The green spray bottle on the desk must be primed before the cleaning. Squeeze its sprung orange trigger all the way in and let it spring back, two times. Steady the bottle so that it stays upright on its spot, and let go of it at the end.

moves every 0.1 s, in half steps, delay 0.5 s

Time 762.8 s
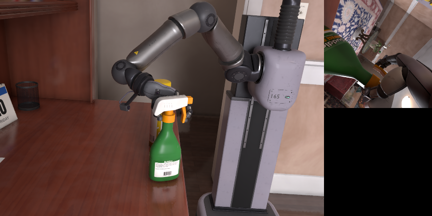C520 R511567420528535410595502530058t512504604i520573605m504576605r491535547e530512478

Rt499497498i500498501
Rm500499500
Rt499512504i500495502m500495500
R500502498t499515504i500495501m500494500
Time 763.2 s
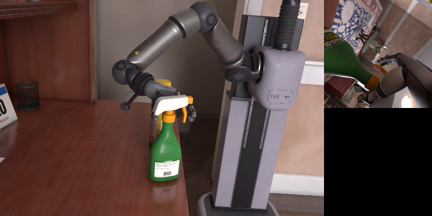C520 R511567420528535410595502530081t513487602i520591603m505591605r491535552e530511478

R500500500i500496500
Ri500497500m500495500
R500502496t500504500i500497500m500495500
Rt500504500i500496500m500495500
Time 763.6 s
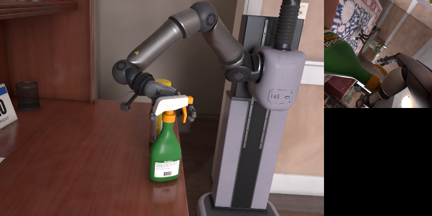C520 R511567420528535410595502531081t513485601i520588605m506590605r491534555e530511478

Rt500505500m500495500
Rt500505500i500497500m500495500
Rt500505500i500496500m500495500
Rt500499500m500499500
